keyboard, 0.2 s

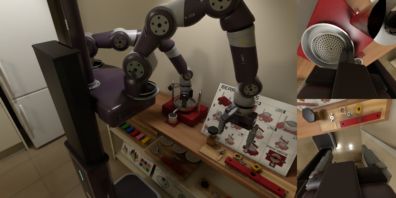R 304 502 513, 0 100 0, 70 0 -71, 94. L 194 649 938, 1 100 0, -26 0 -97, 5. Base. Camera 1539, -2 53 85, 100 4 0

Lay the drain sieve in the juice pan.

L> a1 f1 z14
